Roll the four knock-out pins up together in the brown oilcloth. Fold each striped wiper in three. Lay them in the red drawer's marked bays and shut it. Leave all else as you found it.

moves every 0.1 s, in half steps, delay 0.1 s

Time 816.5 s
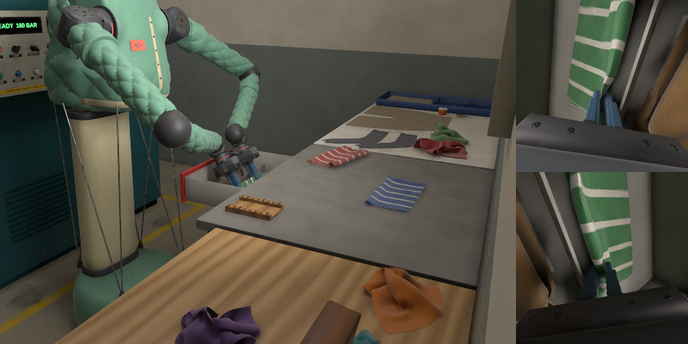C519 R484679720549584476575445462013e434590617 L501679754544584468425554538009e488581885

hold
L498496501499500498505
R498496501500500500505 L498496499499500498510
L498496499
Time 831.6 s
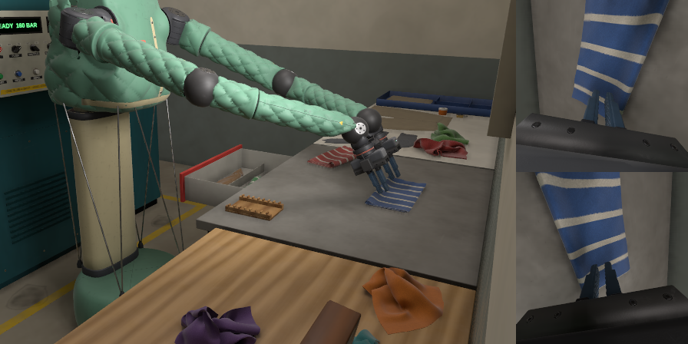C519 R605641619546585475575447460012e456558625 L624641653547585475425553541012e527575772

R507508496 L506512492
R499508498 L501510496
R496506501 L500508500
R495504497 L498508501
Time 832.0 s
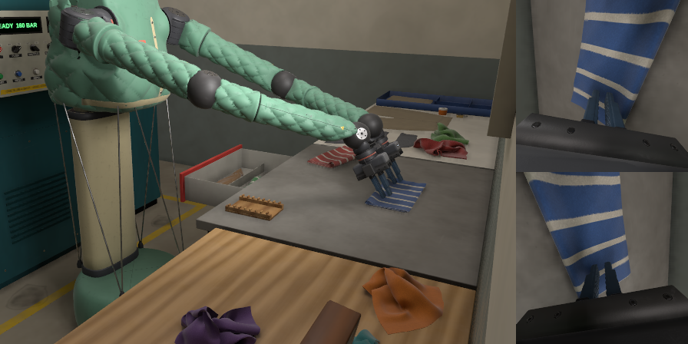C519 R607644618548584475574446460012e457560628 L625644652548584474426554540012e526577770

R496502499 L498504499
R496500499 L498500499
L498498499
R494496502
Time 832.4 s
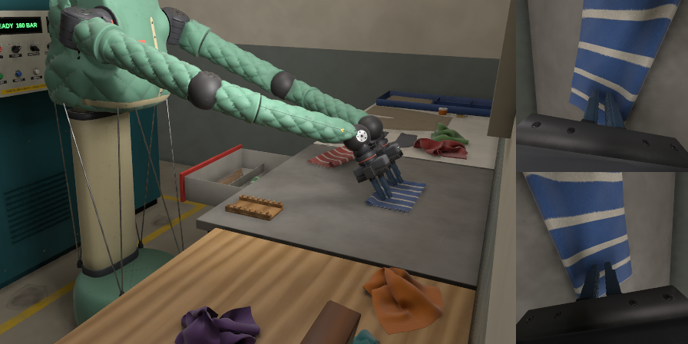C519 R607645618548584475574446460012e458561629 L625645652548584474426554540012e525577769

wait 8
R494494502
hold
hold
R489496504 L490498503
R483496505 L485498505
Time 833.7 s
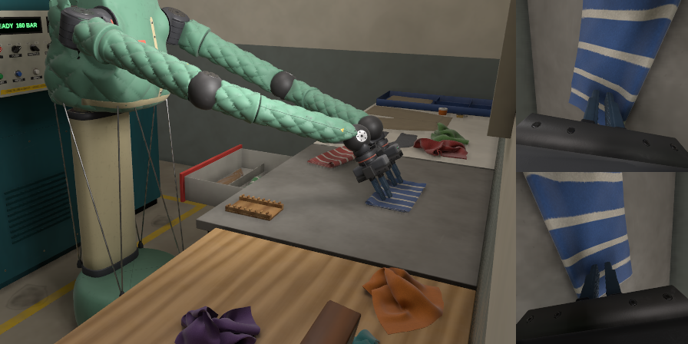C519 R607645618548584475574446460012e458561629 L625645652548584474426554540012e525577769

R477498507 L480500508
R473502508 L476502510
R472504511500500500500 L474504510
R472506511 L474508510
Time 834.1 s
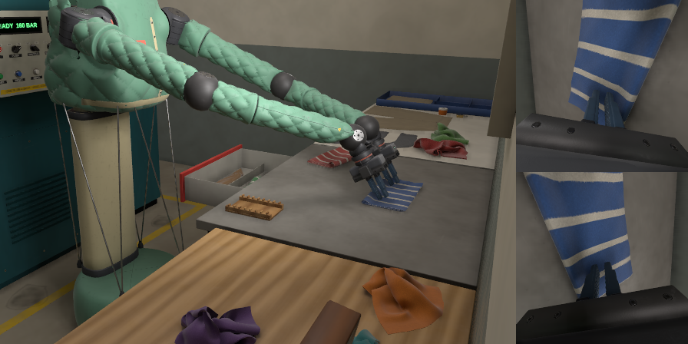C519 R604645619548584475574446460011e455561624 L622645654548584474426554540012e526578773

R474508510 L474510510
R474510510 L474512512
R471512509 L472514511
R472514511 L474514510
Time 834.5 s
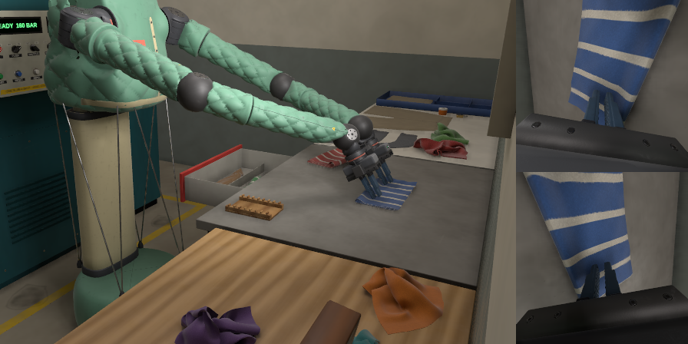C519 R599645622549584474573445460011e451561618 L617645656548584474426555540011e525581779

R477516507 L480516508
R483516505 L485516507
hold
hold
